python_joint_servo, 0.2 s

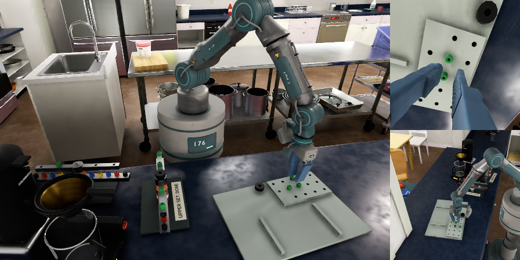R joints -23 42 102 0 37 -64, 543 213 75, -1 -1 -100, -100 6 1, 23. Torso joints 316. Base. Camera 1120 -377 720, -81 29 -52, 34 94 -1
arm.servo_j([-0.395, 0.729, 1.778, -0.008, 0.641, -1.112])
arm.gripper.move(0.023)
torso.move(0.316)
base.move(0.000, 0.000, 0.000)

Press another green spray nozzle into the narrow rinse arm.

arm.servo_j([-0.418, 0.771, 1.728, 0.002, 0.642, -1.100])
